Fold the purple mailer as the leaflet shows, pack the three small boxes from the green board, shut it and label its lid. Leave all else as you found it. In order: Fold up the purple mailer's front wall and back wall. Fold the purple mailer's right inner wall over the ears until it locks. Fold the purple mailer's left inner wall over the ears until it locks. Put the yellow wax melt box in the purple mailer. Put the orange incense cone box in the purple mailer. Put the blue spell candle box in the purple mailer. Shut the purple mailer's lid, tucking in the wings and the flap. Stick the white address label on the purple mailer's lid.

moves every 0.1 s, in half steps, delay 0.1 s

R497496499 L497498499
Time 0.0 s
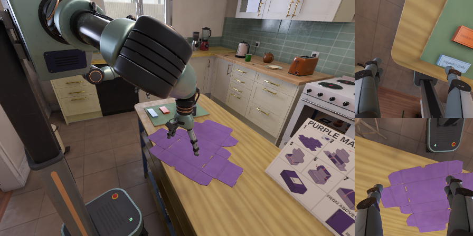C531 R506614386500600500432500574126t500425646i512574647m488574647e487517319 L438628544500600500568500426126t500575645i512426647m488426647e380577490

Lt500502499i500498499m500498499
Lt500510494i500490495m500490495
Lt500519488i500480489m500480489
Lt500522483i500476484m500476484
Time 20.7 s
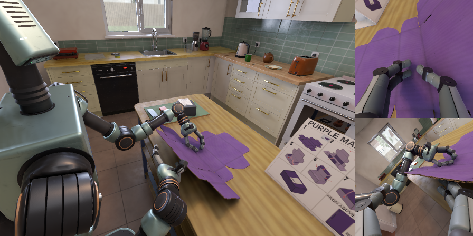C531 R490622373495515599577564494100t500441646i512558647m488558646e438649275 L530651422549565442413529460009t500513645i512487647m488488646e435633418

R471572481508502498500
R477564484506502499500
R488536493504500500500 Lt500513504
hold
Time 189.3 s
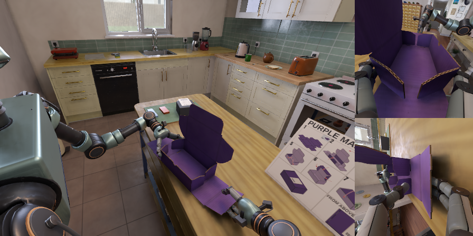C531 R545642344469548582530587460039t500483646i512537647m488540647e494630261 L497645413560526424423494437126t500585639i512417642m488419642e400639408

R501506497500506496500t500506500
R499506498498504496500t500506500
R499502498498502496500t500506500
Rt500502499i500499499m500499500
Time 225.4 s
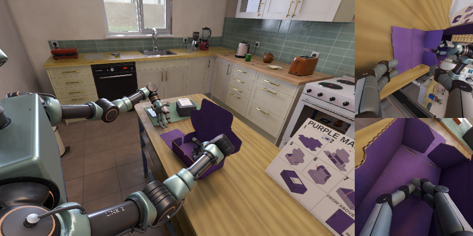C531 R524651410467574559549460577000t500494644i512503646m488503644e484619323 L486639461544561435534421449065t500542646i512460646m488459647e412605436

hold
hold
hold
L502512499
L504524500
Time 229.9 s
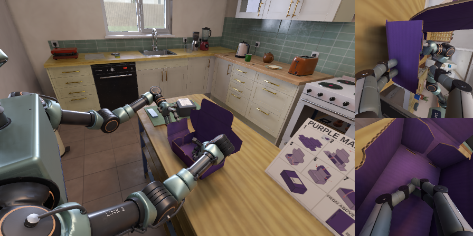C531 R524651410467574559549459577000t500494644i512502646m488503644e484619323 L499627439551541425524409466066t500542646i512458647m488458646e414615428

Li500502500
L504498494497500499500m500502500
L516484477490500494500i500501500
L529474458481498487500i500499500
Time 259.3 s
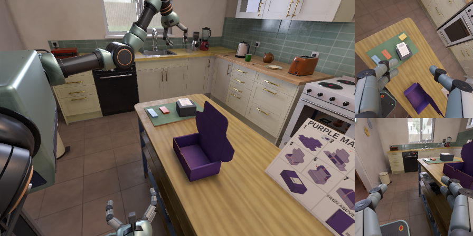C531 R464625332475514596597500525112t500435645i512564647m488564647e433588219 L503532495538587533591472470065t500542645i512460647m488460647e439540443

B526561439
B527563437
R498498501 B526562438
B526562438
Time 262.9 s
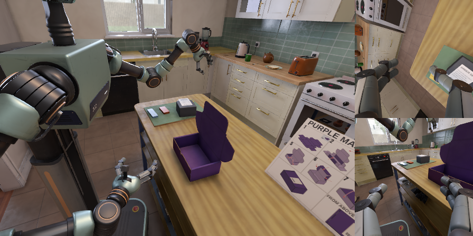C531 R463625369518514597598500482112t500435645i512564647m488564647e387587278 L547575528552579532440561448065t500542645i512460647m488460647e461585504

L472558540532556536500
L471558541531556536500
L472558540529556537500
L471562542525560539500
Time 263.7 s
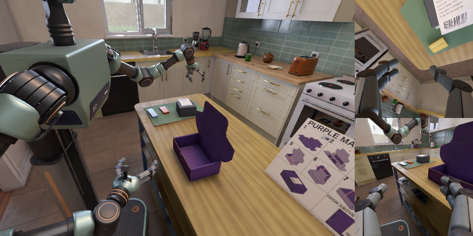C531 R463625369518514597598500482112t500435645i512564647m488564647e387587278 L536601545534589529410523537065t500542645i512460647m488459647e447587514

L468568549505564533500
L467574551497562530500
L466574554487558528500
L472558544483546521500
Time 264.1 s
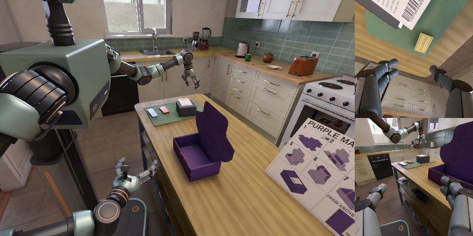C531 R463625369518514597598500482112t500435645i512564647m488564647e387587278 L529617555523596518433502574065t500542645i512460647m488459647e445585517

L487528519492524511500
L495506503
hold
hold
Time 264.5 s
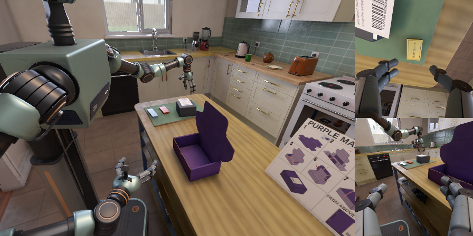C531 R463625369518514597598500482112t500435645i512564647m488564647e387587278 L526625561515599507449502586065t500542645i512460647m488460647e449581517

hold
hold
L502498499
hold
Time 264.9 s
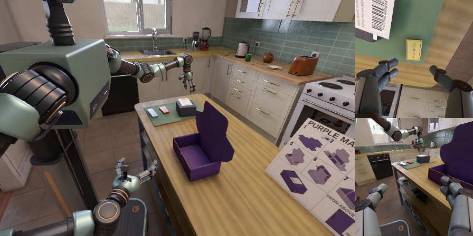C531 R463625369518514597598500482112t500435645i512564647m488564647e387587278 L526625561515599508449501586065t500542645i512460647m488460647e449581517

hold
hold
L499538498499502498500
L504580498
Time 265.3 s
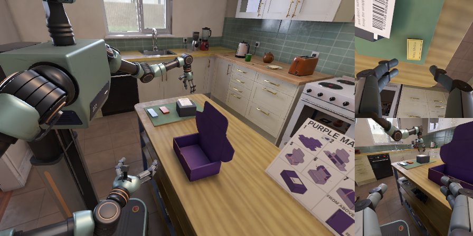C531 R463625369518514597598500482112t500435645i512564647m488564647e387587278 L526625561516598508449501586065t500542645i512460647m488459647e449581517

L504598498500502500500
L504590498
L499566498
L498540496
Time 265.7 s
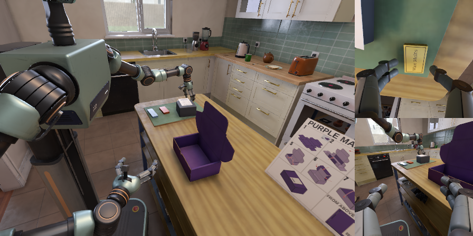C531 R463625369518514597598500482112t500435645i512564647m488564647e387587278 L527645561516599507450502587065t500542645i512460647m488460647e451585513

L497516499
L497504499
hold
hold
Lt500496500i500504500m500504500
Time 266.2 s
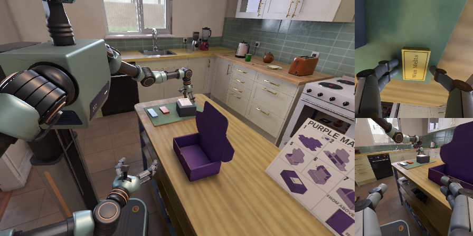C531 R463625369518514597598500482112t500435645i512564647m488564647e387587278 L527649561516598507450502587065t500542645i512460647m488460647e452586512

Lt500488500i500512500m500512500
Lt500488500i500512500m500512500
Lt500492500i500507500m500508500
Lt500497499i500502499m500502499
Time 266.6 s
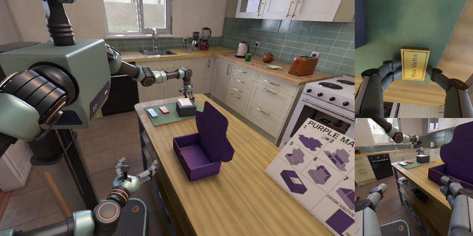C531 R463625369518514597598500482112t500435645i512564647m488564647e387587278 L527649560516598507450502587047t500533646i512469647m488469647e452586512

Lt500493498i500505498m500504498
Lt500490498i500507498m500507498
Lt500491498
Lt500490498i500508499m500508499
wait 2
L499466498
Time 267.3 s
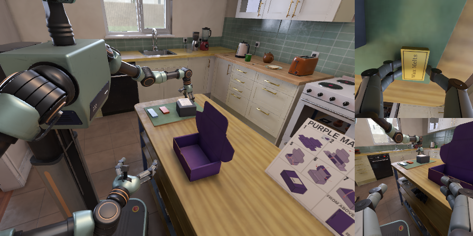C531 R463625369518514597598500482112t500435645i512564647m488564647e387587278 L527649561516598507450502587045t500532645i512469647m488469646e452586512

L499434498
L498418501
L496418500
L497422499
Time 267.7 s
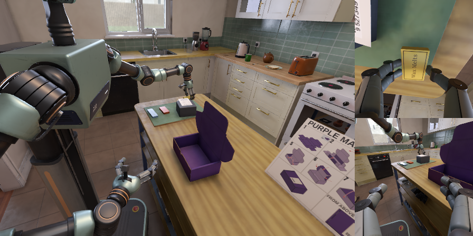C531 R463625369518514597598500482112t500435645i512564647m488564647e387587278 L527639561516598508450501587045t500532645i512469647m488469646e450584514

L497426499
L499450498
hold
hold
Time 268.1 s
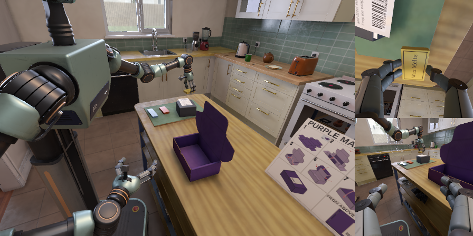C531 R463625369518514597598500482112t500435645i512564647m488564647e387587278 L527625561516598508450501587045t500532645i512469647m488469646e450581516

hold
hold
L512492456496504497500
L528486416496506495500
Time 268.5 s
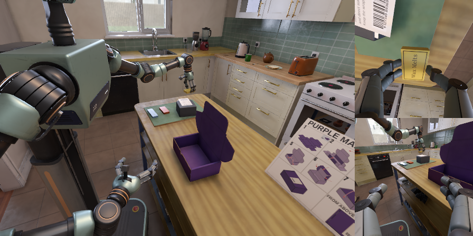C531 R463625369518514597598500482112t500435645i512564647m488564647e387587278 L527625561516598507450502587045t500532645i512469647m488469646e450581516

L538484393495508494500
L537484392493508494500
L537486392493510494500
L535486397493508494500
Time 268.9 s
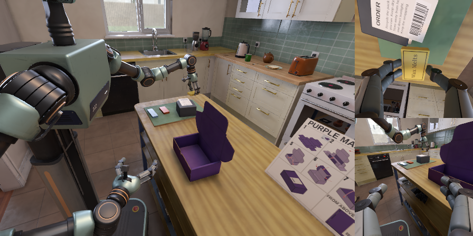C531 R463625369518514597598500482112t500435645i512564647m488564647e387587278 L534622541520598503455507589045t500532645i512469647m488469646e452587511

L536486394492508493500
L532486405493508494500
L519490438
L507494477
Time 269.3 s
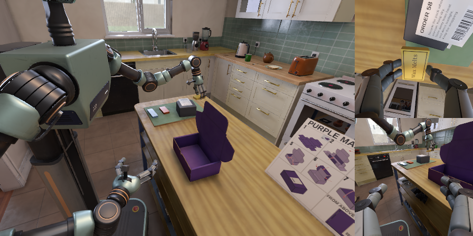C531 R463625369518514597598500482112t500435645i512564647m488564647e387587278 L542620519524597497461513591045t500532645i512469647m488469646e457592502

L499496498499500498500
L497498504
hold
hold
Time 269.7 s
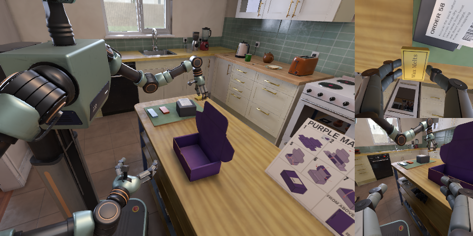C531 R463625369518514597598500482112t500435645i512564647m488564647e387587278 L543619517525597496462514591045t500532645i512469647m488469646e457592501

hold
B496499498
B486498492
B471495483
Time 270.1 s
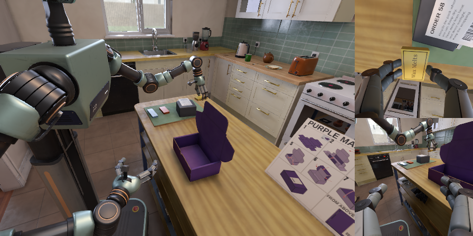C531 R463625369518514597598500482112t500435645i512564647m488564647e386587278 L544620516524597496462514591045t500532645i512469647m488469646e457592501

B457494474
B446492469
B441492466
B441491465
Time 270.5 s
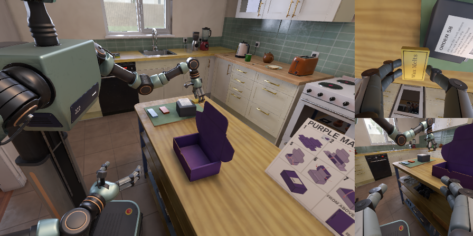C531 R445625361524514596597500475112t500435645i512564647m488564647e362586275 L535620503524597494468514594045t500532645i512469647m488469646e447592494

B446492467
B457494474
B469496481
B484498490
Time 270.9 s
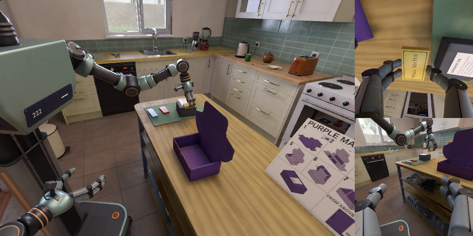C531 R418625352533514593594500466112t500435645i512564647m488564647e329587275 L521619485524597492477514596045t500532645i512469647m488469646e434592483

hold
hold
hold
hold
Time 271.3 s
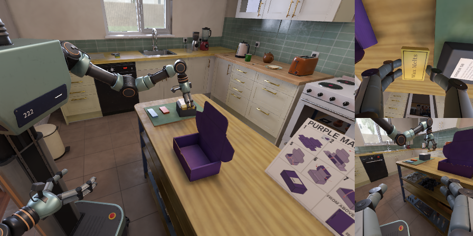C531 R414625351535514593594500465112t500435645i512564647m488564647e323587275 L519620482524597491479514597045t500532645i512469647m488469646e432592482

hold
hold
hold
hold
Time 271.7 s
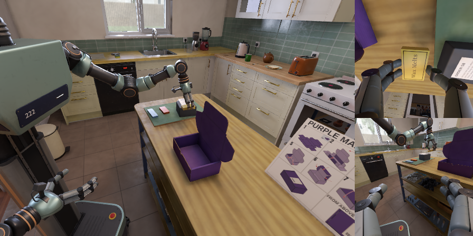C531 R414625351535514593594500465112t500435645i512564647m488564647e323587275 L519619482524597491479514597045t500532645i512469647m488469646e432592482

hold
hold
L474504455503508501500
L453510411504514500500
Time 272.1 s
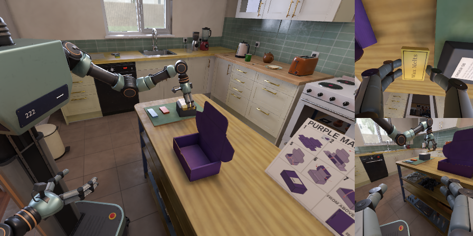C531 R414625351535514593594500465112t500435645i512564647m488564647e323587275 L519620482523597491479514597045t500532645i512469647m488469646e432592482

L448516385505518502500
L459512382505518502500
L482510378505518502500
L501508377504518503500
